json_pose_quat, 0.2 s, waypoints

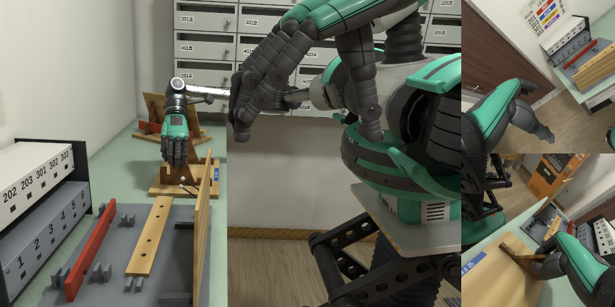R 523 -249 87, 0 1 -100, -19 98 1, 3, tips 16 37 124, 19 56 126, 4 54 125, -13 51 121, -27 50 109. L 313 345 355, 0 0 -100, -100 -1 0, 96, tips 15 12 123, 21 -106 124, 4 -106 125, -13 -107 122, -28 -104 102. Base. Camera 382 631 423, 0 -95 -32, -100 -2 5
{"right": {"position": [0.523, -0.249, 0.087], "rotation": [0.000, -0.097, 0.995, 0.003], "gripper": 0.003, "thumb": [0.016, 0.037, 0.124], "index": [0.019, 0.056, 0.126], "middle": [0.004, 0.054, 0.125], "ring": [-0.013, 0.051, 0.121], "little": [-0.027, 0.050, 0.109]}, "left": {"position": [0.313, 0.345, 0.355], "rotation": [0.002, 0.710, -0.704, -0.001], "gripper": 0.096, "thumb": [0.015, 0.012, 0.123], "index": [0.021, -0.106, 0.124], "middle": [0.004, -0.106, 0.125], "ring": [-0.013, -0.107, 0.122], "little": [-0.028, -0.104, 0.102]}, "base": [0.000, 0.000, 0.000]}

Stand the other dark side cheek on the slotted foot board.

{"right": {"position": [0.523, -0.249, 0.085], "rotation": [-0.006, -0.096, 0.995, 0.001], "gripper": 0.000, "thumb": [0.016, 0.036, 0.124], "index": [0.020, 0.056, 0.126], "ring": [-0.013, 0.051, 0.122]}, "left": {"position": [0.316, 0.344, 0.355], "rotation": [0.000, 0.707, -0.707, 0.000]}, "base": [0.001, 0.000, 0.000]}
